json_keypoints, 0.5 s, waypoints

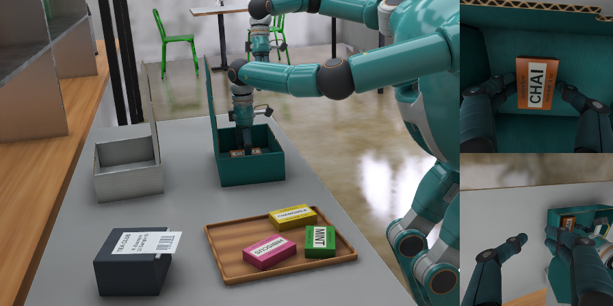R 504 -224 172, 9 27 -96, -3 96 27, 27, tips 0 -23 146, 12 21 147, -12 21 147. L 583 -43 22, 1 -1 -100, 0 100 -1, 64, tips 0 41 145, 12 -40 147, -12 -39 147. Base. Camera 731 1331 550, -7 -93 -35, -99 10 -8
{"right": {"points": [493.6, -256.2, 287.4, 504.9, -246.0, 166.1, 503.7, -201.0, 178.8], "thumb": [0.0, -22.7, 145.6], "index": [11.5, 21.3, 146.9], "middle": [-11.5, 20.9, 146.8]}, "left": {"points": [582.4, -42.8, 142.4, 583.1, -1.6, 22.2, 583.4, -85.2, 22.7], "thumb": [0.0, 40.9, 145.3], "index": [11.5, -40.2, 146.7], "middle": [-11.5, -39.5, 146.5]}, "base": [0.0, 0.0, 0.000]}

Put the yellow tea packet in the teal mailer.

{"right": {"points": [493.4, -256.0, 287.7, 504.9, -245.5, 166.5, 503.7, -200.7, 179.2], "thumb": [0.0, -23.0, 145.6], "index": [11.5, 21.3, 147.0], "middle": [-11.5, 20.4, 146.2]}, "left": {"points": [578.8, -14.4, 232.0, 579.8, 27.6, 111.7, 580.0, -58.0, 112.3], "thumb": [0.0, 42.6, 145.3], "index": [11.5, -41.9, 146.7], "middle": [-11.5, -41.1, 146.5]}, "base": [0.1, -0.2, 0.000]}
